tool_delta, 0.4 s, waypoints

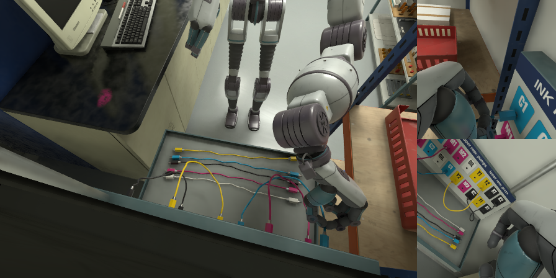R -62 406 514, -31 95 0, -25 -8 -97, 17, tips 24 32 134, 25 84 135, 9 54 93. L 231 536 45, -16 81 -57, -98 -6 20, 0, tips 25 -49 134, 27 -66 137, 9 -56 78. Base. Camera 1539, -7 88 46, 100 7 0

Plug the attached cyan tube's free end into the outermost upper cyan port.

R500500500500500500501t500499500i500501501m500500499 L510501508t502483490i504516489m500500500 B500500500
